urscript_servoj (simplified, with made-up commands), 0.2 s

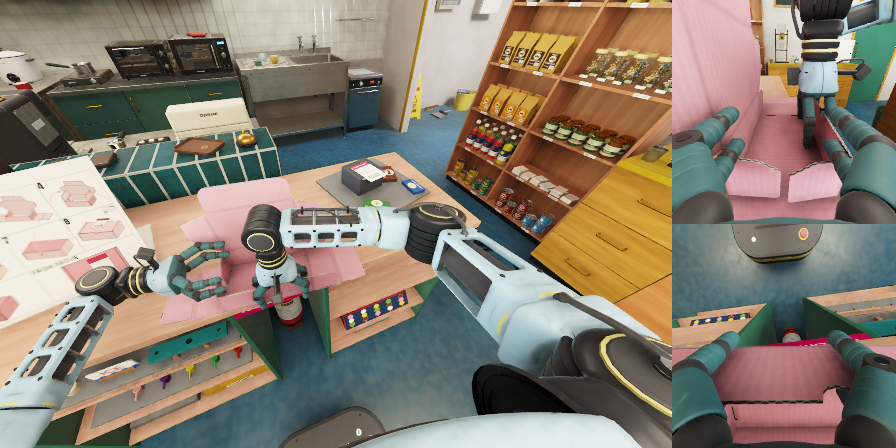R joints 71 16 -82 93 74 -93 -10, 425 3 876, -3 0 -100, 8 100 0, 84, tips 19 -50 131, 19 50 131, -19 53 131, -19 -52 130. L joints 32 36 -29 71 131 -83 -1, 496 128 951, -8 -100 -5, -100 8 1, 86, tips 19 51 132, 19 -51 131, -19 -50 131, -19 51 131. Torso joints 684. Base. Head -20 45. Camera 126 -26 1387, 67 -24 -71, -34 -94 0
right: servoj([1.2461, 0.2827, -1.4393, 1.6221, 1.2932, -1.6273, -0.1808])
right: rq_move(63)
right: set_thumb([0.019, -0.050, 0.131])
right: set_index([0.019, 0.050, 0.131])
right: set_middle([-0.019, 0.053, 0.131])
right: set_ring([-0.019, -0.052, 0.130])
left: servoj([0.5525, 0.6226, -0.5141, 1.2406, 2.2852, -1.4557, -0.0110])
left: rq_move(59)
left: set_thumb([0.019, 0.051, 0.132])
left: set_index([0.019, -0.051, 0.131])
left: set_middle([-0.019, -0.050, 0.131])
left: set_ring([-0.019, 0.051, 0.131])
set_torso([0.684])
set_base([0.000, 0.000, 0.0000])
set_head([-0.3433, 0.7857])

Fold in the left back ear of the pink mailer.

right: servoj([1.2452, 0.2814, -1.4351, 1.6102, 1.3058, -1.6310, -0.1916])
right: rq_move(61)
right: set_thumb([0.019, -0.051, 0.131])
right: set_middle([-0.019, 0.051, 0.131])
right: set_ring([-0.019, -0.050, 0.131])
left: servoj([0.5555, 0.6152, -0.5170, 1.2262, 2.2798, -1.4593, -0.0219])
left: rq_move(58)
left: set_thumb([0.019, 0.051, 0.131])
left: set_middle([-0.019, -0.049, 0.132])
set_torso([0.683])
set_base([0.000, 0.000, -0.0001])
